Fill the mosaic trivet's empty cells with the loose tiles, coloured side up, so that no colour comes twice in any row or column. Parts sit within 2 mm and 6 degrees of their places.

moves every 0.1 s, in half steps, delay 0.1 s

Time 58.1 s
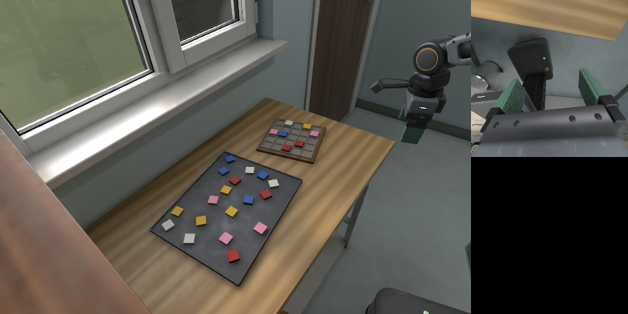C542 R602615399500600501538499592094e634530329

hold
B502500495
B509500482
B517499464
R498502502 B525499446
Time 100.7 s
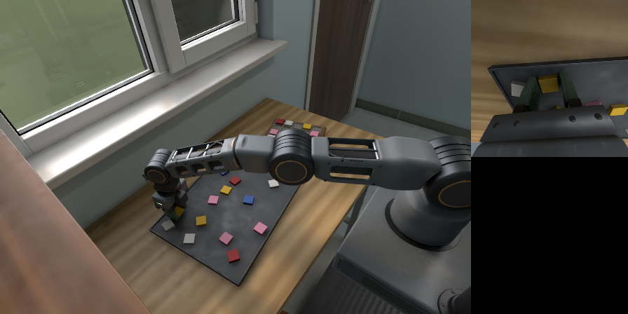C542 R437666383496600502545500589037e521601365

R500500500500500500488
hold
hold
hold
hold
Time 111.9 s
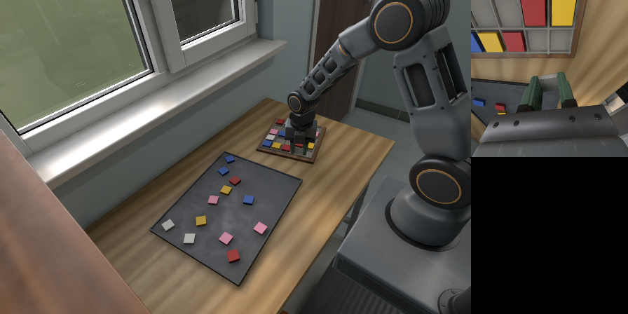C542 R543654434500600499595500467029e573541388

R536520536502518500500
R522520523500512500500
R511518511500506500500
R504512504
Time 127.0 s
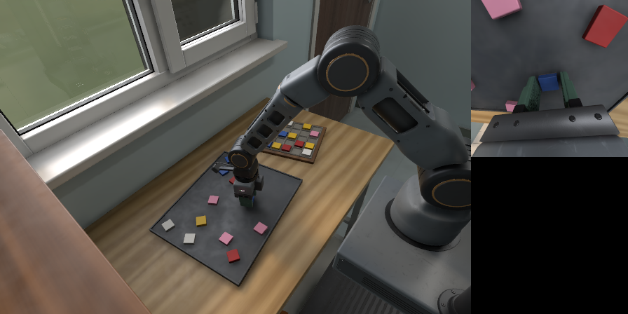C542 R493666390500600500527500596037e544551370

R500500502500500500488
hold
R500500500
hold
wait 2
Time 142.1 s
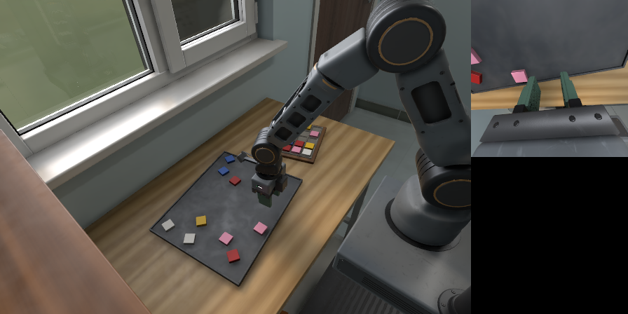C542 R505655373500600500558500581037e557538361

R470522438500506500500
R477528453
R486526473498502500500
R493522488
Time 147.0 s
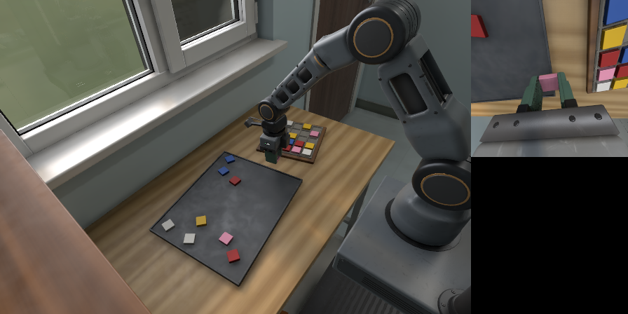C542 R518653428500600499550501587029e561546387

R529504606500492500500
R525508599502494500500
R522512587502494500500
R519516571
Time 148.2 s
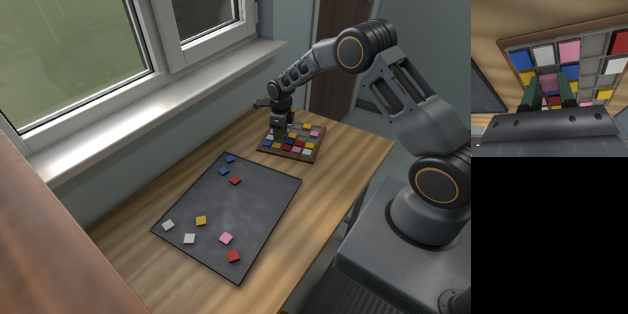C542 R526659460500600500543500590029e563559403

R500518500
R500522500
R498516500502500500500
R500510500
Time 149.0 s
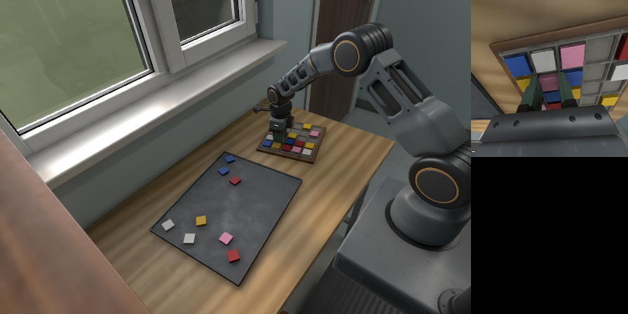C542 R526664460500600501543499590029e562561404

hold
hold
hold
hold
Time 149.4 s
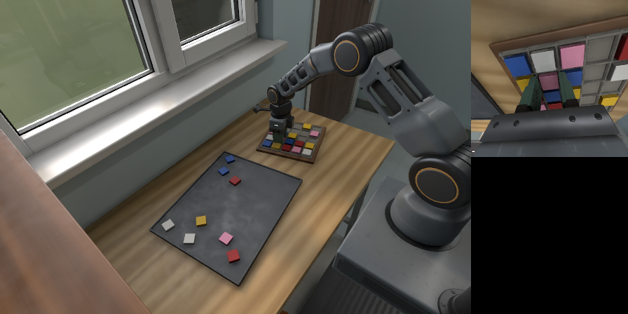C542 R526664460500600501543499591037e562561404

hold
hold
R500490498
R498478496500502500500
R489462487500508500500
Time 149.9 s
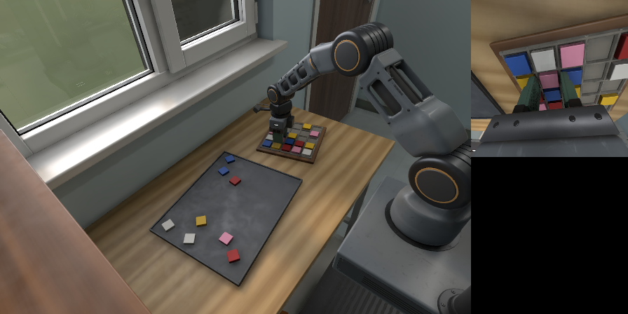C542 R526662460500600501543499590037e562560404

R478454473500514500500
R459460449500518500500
R443472430500522500500
R432486416500526500500
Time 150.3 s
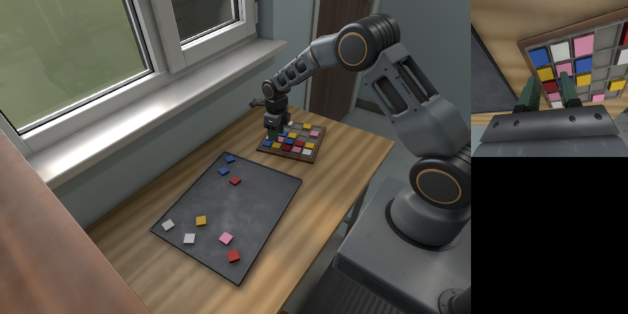C542 R516653448500600501556499583037e560554397

R430496412500528500500
R432500410498528500500
R430500412498526500500
R430498412500526500500
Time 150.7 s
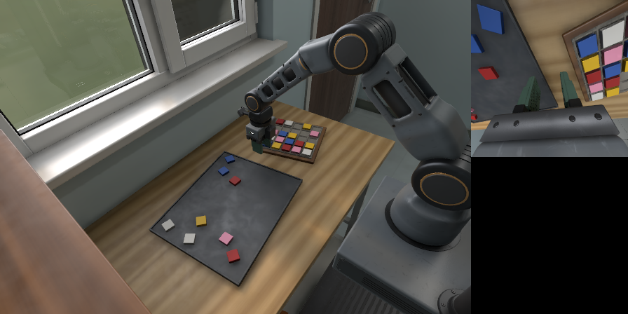C542 R502653429500600501571499570037e554551388

R430500412500528500500
R430500412500528500500
R430500412498528500500
R430500412498526502500
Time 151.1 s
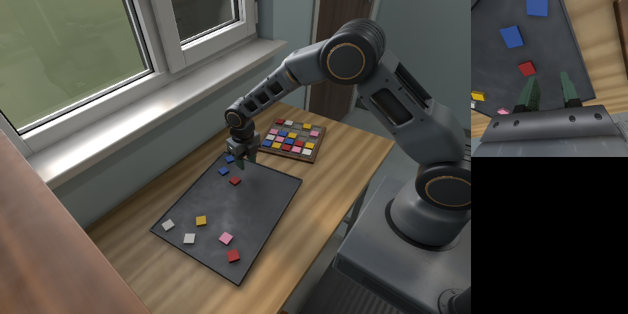C542 R489653413501600501582499557037e547552379

R430500410498526502500
R430500410500528500500
R430502412500528500500
R430504412500528500500
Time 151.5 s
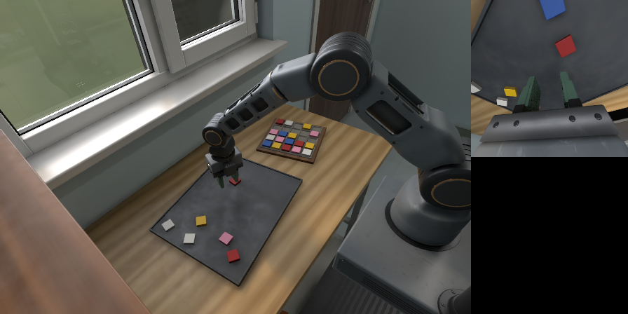C542 R474653394500600500592500539037e540556370

R432508414498526500500
R437512420498524500500
R445516431500522502500
R456522447500518502500
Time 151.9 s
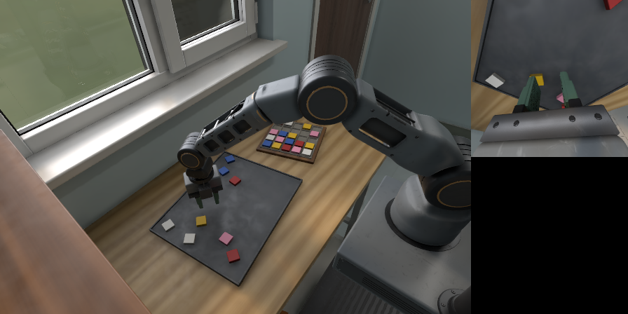C542 R461655378500600500597500522037e532563363

R469528460500514500500
R482526477498510500500
R491520491
R498512498500502502500
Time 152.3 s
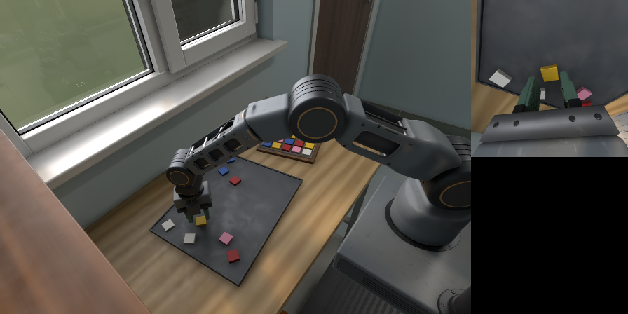C542 R456661372500600499599500515037e529568361

hold
hold
R500498500
R500500500
R502510504
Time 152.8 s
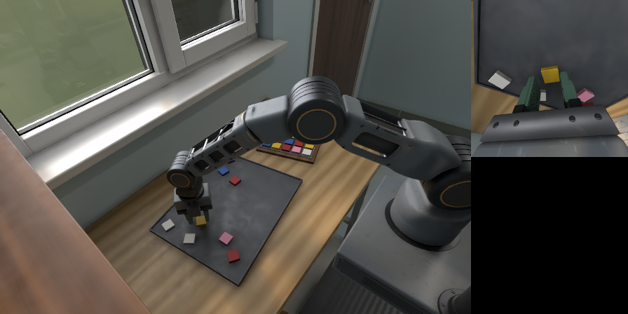C542 R456661372500600500599500514037e529569361

R504520506500502500500
R504522506
R504518504
R502512502
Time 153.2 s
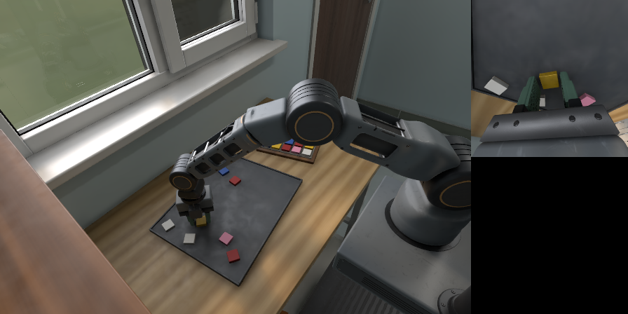C542 R457666373500600500599500514037e528570361

R500506500
hold
hold
R500500500500500500488
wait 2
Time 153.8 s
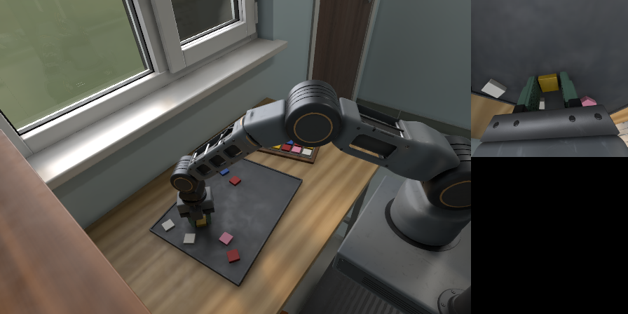C542 R457666373500600500599500514034e528571361

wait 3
R500500500500500500495
hold
hold
R500488500
R502476504
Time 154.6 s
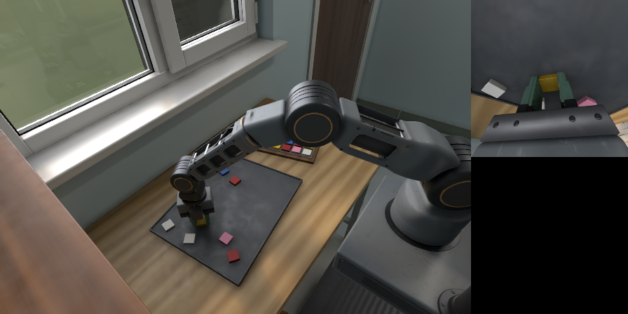C542 R457665373500600500599500514029e528570361

R507456512500504500500
R516448525500508500500
R533450552500510500500
R549462577500512498500
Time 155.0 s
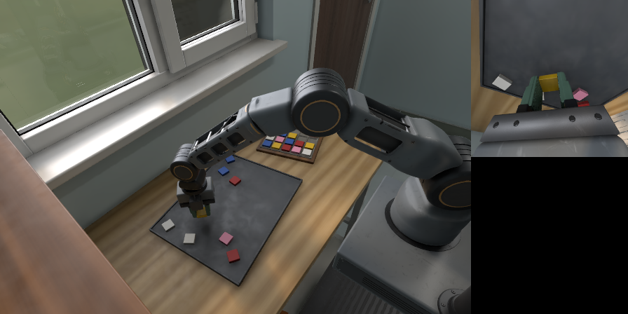C542 R462655380499600500600501508029e532563363

R558480592500514498500
R561492598500514500500
R563500598500514500500
R563500598500514500500
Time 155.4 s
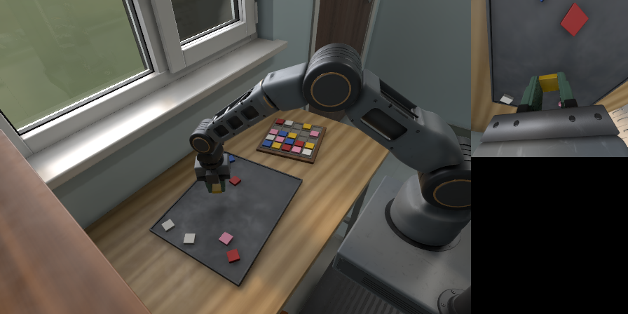C542 R473653398500600500600500499029e539557373

R563500598500516500500
R563500600500516498500
R563500600502514498500
R563500598502514500500
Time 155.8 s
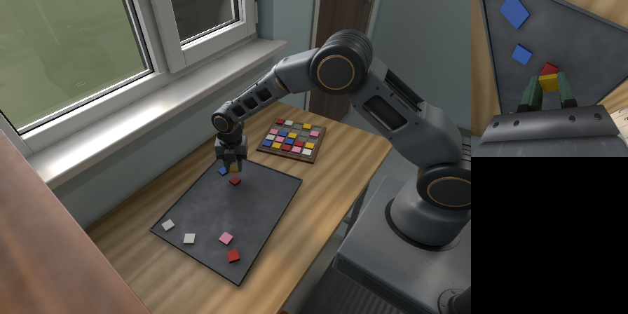C542 R488653422500600500599500487029e545556382

R563500598500514500500
R563500598500514500500
R563500600500514500500
R563500598502516500500
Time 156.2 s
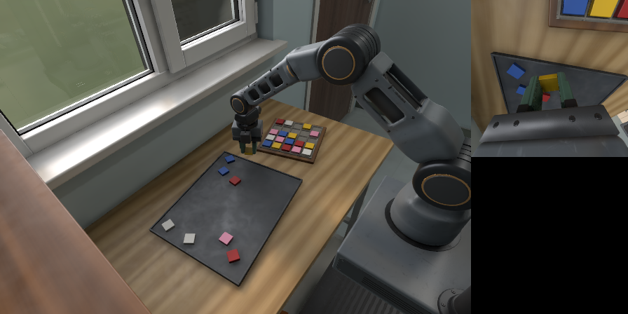C542 R499653440500600499598500478029e552557392

R563500598502516500500
R561500598500514500500
R563502598500514500500
R560504596500514500500
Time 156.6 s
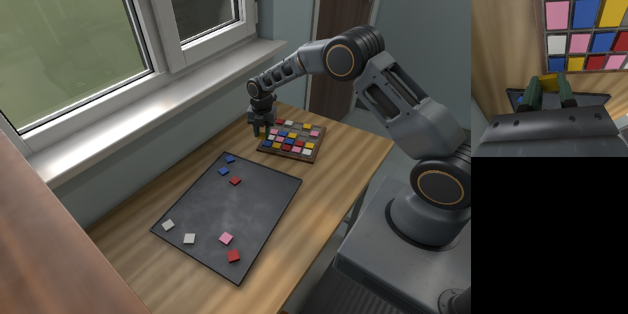C542 R514654463500600499594500466029e557562402

R556508589502514498500
R549512579502512498500
R540516565500510500500
R531518550500508500500
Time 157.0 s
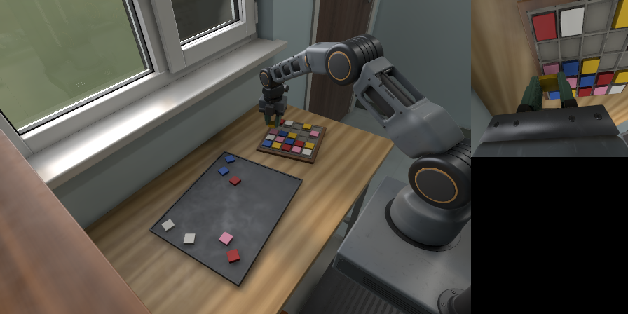C542 R523656477500600499591500459029e562571411

R520520531
R509518515502502500500
hold
R500502500
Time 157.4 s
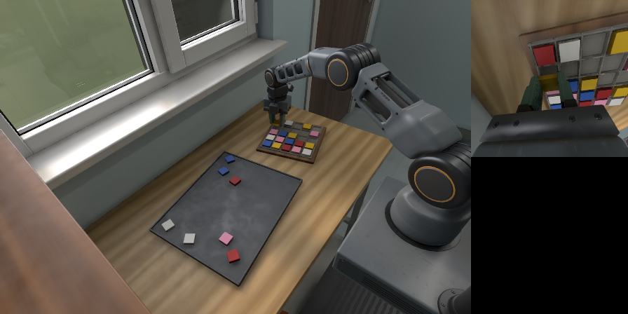C542 R526659481500600500590500457029e563575414

hold
R500500500
R500502500
R500512500
R502520500
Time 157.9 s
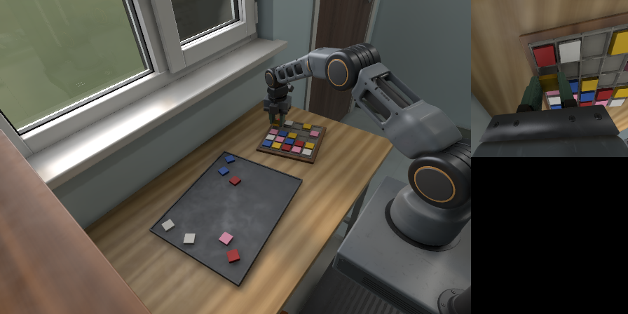C542 R526659481500600500590500457029e563575414

R500522500
R500518500
R500512500
R500506500
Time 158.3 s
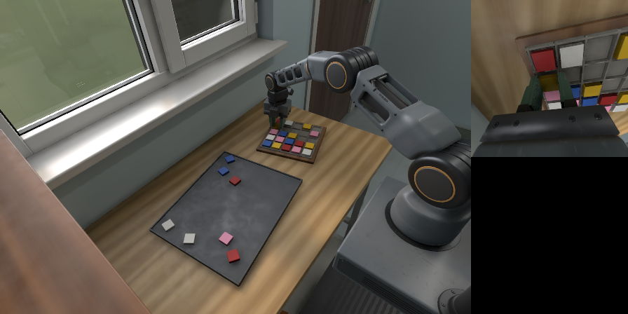C542 R526664481500600500590500457029e562577414

R500502500
R500502500500500500510
R500502500500500500508
hold
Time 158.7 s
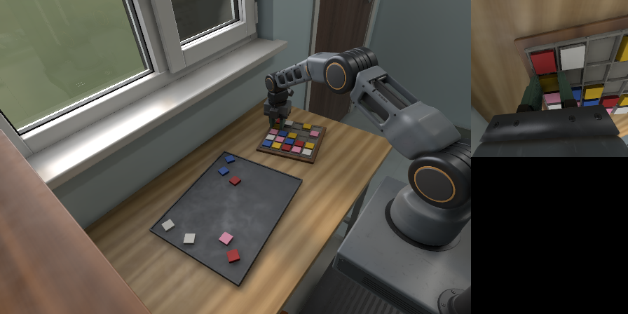C542 R526664482500600500590500457033e562578414

hold
hold
hold
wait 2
R500488500
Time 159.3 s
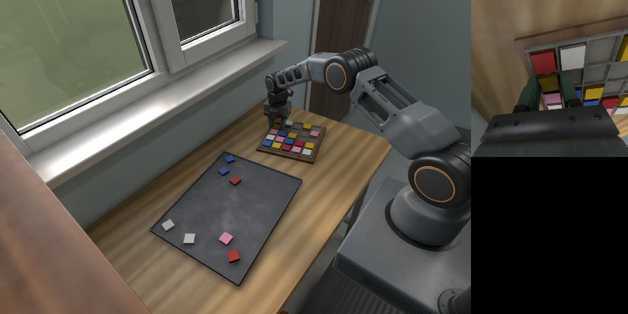C542 R526664481500600500590500457037e562578414

R498476498500498500500
R489460489500490500500
R478452477500480500500
R459456457500472500500
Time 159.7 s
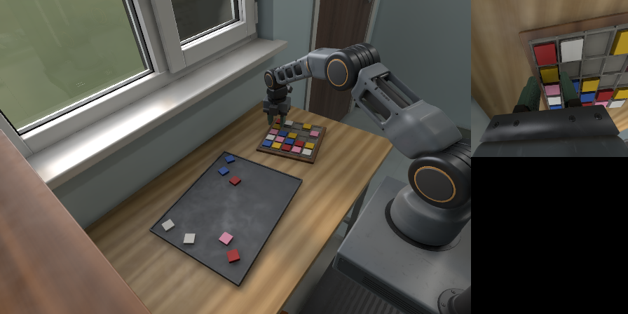C542 R523656478500600500594500466037e562573412

R444468442500466500500
R435484430500462500500
R433494428500462500500
R431498428500462500500
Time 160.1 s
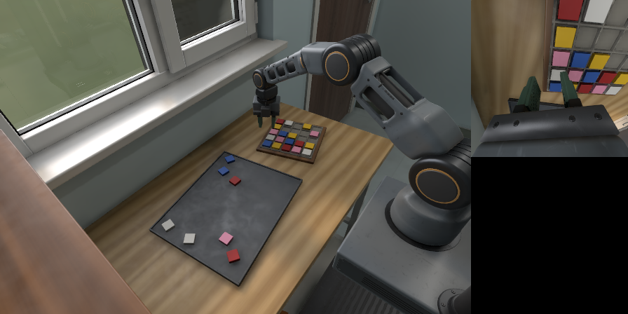C542 R509653464500600501600500492037e557566404

R431500428498462500500
R431500426498462500500
R433500426500464500500
R431500428500464500500
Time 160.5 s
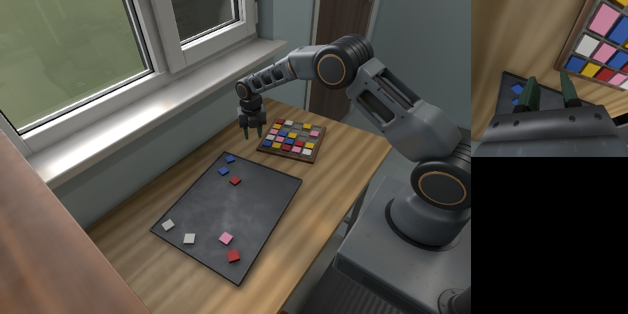C542 R497653450500600500599500516037e550564397

R431500428500464500500
R431504428498462500500
R433508428498462500500
R437514432500464502500
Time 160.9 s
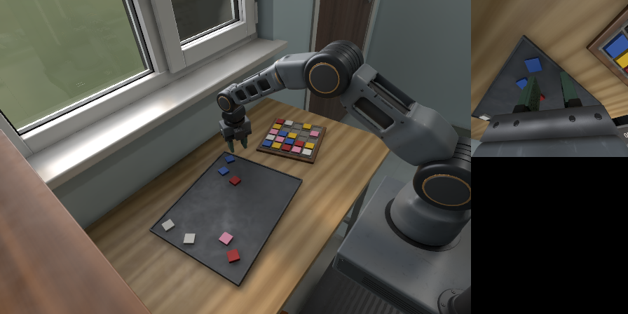C542 R482654435501600500591500542037e543566390

R442518438500468502500
R453522451500474500500
R466528464498478500500
R481526479498484500500
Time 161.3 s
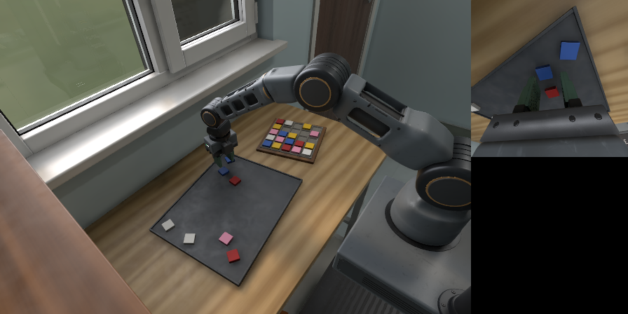C542 R472658425500600500580500559037e537570386

R491520491500492500500
R496512496
hold
hold
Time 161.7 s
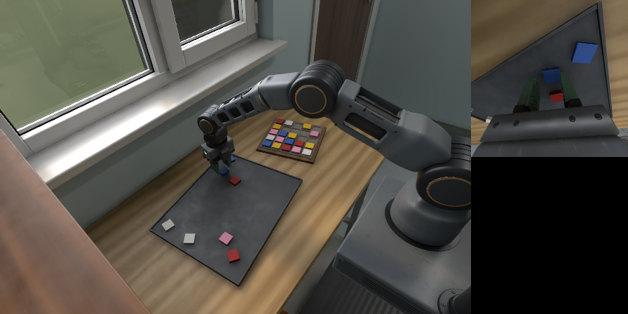C542 R471661423500600500578500562037e536572386

hold
R504510504
R506520506500502500500
R506522506500504500500
R504516502
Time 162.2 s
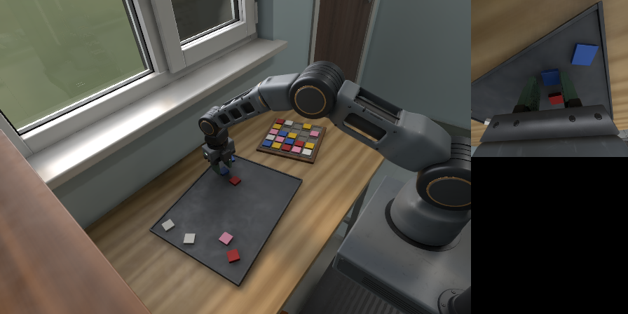C542 R472664424500600500579500562037e535573386

R502512500
R500508500
hold
hold
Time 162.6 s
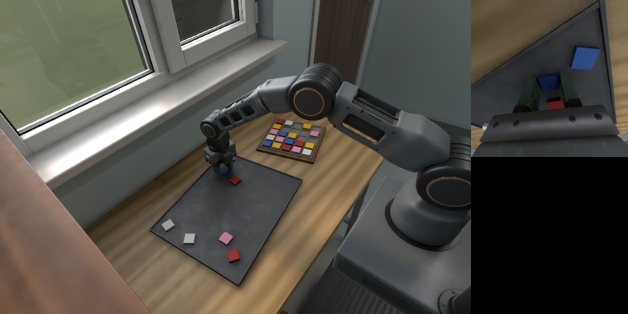C542 R472666424500600500579500561037e535574387

R500500500500500500488
hold
hold
hold
hold
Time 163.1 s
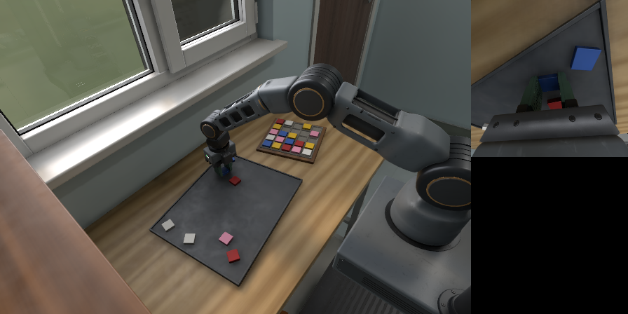C542 R472666424500600500579500561029e535574387

hold
R500498500500500500495
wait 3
R500490500
R502476502
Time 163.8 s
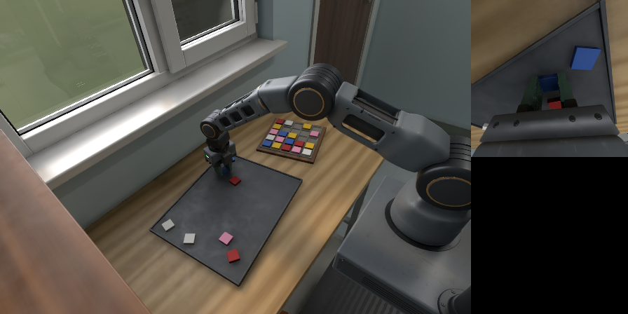C542 R472666424500600500579500561029e535574386

R512456507500496500500
R527446514500492500500
R554448529500490500500
R581462543498488500500
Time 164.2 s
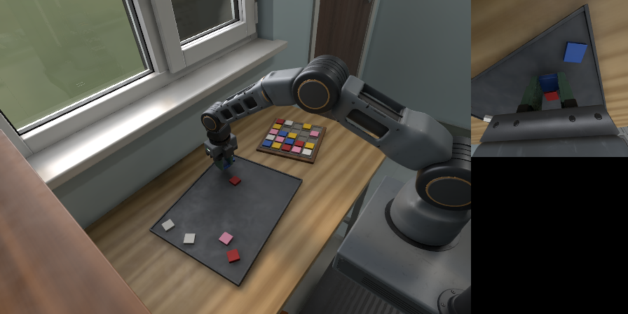C542 R478656427500600500576500565029e540566387

R598480552498486500500
R602492555500486500500
R602498555502486500500
R604500555500486500500
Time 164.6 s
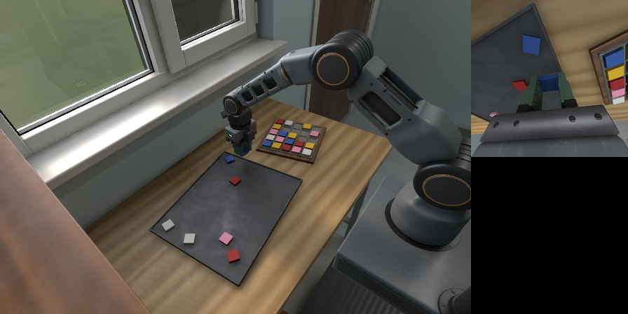C542 R496653437499600500570501571029e551556391

R604500555500486498500
R602500555500486498500
R602500555500486500500
R602500555500486500500
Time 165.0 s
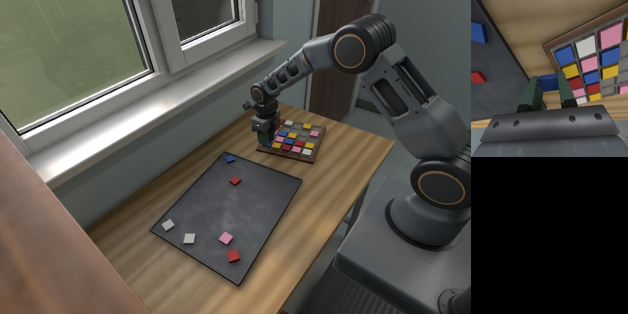C542 R520653450499600499562501579029e562553396

R604500555502486500500
R604500555502484498500
R604502555500486500500
R600504554500486500500
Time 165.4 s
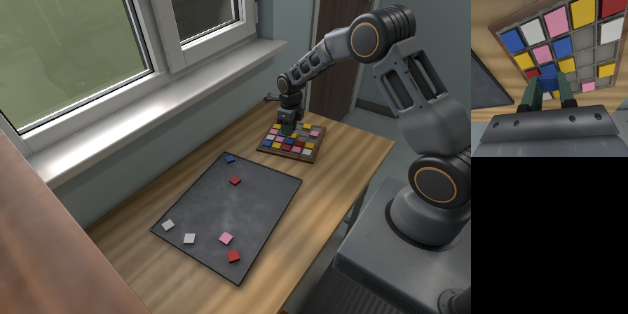C542 R542653462499600500553501585029e572552402

R591506550500488500500
R583508545500488498500
R569514538500490498500
R554518529502492500500
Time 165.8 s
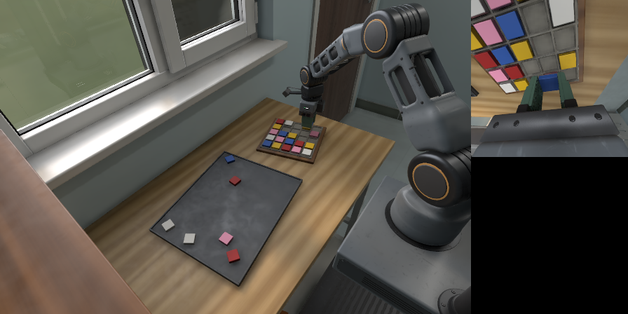C542 R560655471500600499545501589029e580554407

R533520518502496500500
R517518509500498500500
R506512504
hold
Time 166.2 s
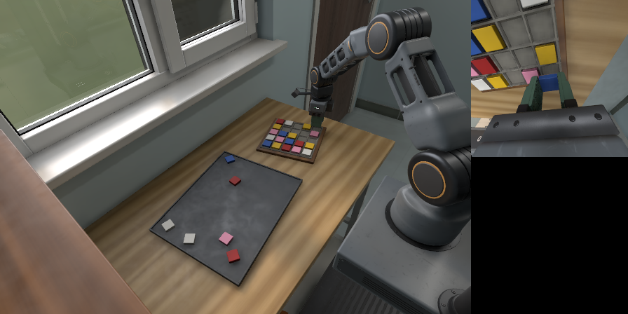C542 R564659474500600500543501590029e582556410

R500500500
hold
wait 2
R500508500
R500518500502498500500
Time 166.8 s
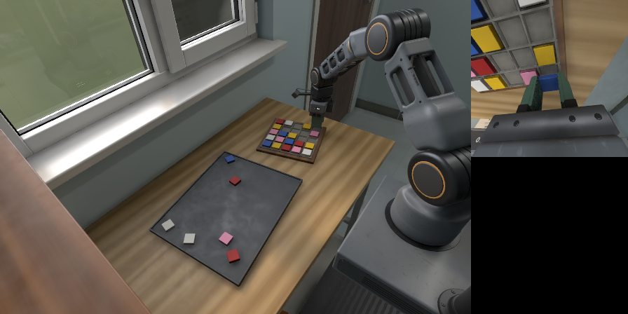C542 R564659474500600500543500590029e582557410

R500522500
R500518500
R500510500
R500506500
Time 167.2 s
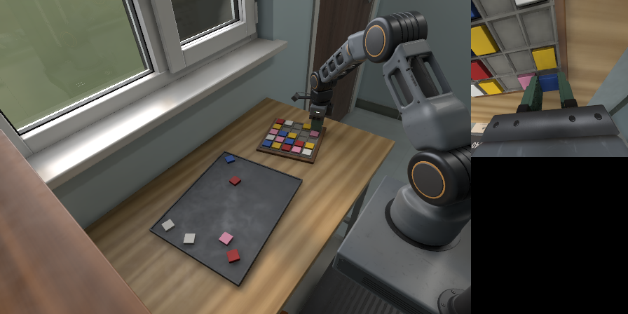C542 R564663474500600501542500591029e581558411

hold
R500500500500500500510
R500500500500500500508
hold
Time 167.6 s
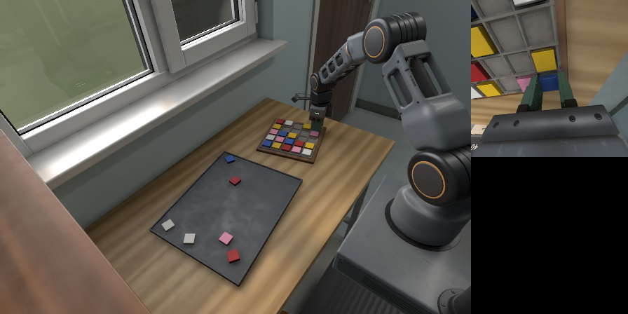C542 R564663474500600501542500591029e581559411

hold
hold
hold
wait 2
R500488500
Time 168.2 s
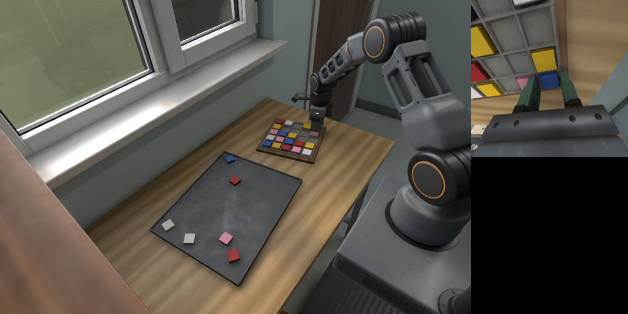C542 R564663474500600500542500591037e581559411

R498478498
R491464487500502500500
R480456473
R463460448500502500500
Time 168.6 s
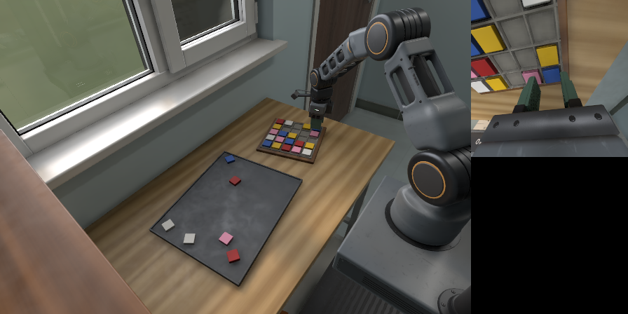C542 R562656470500600501543499590037e581554407

R445472429500504500500
R434486416
R432494412498504500500
R432500408498504500500
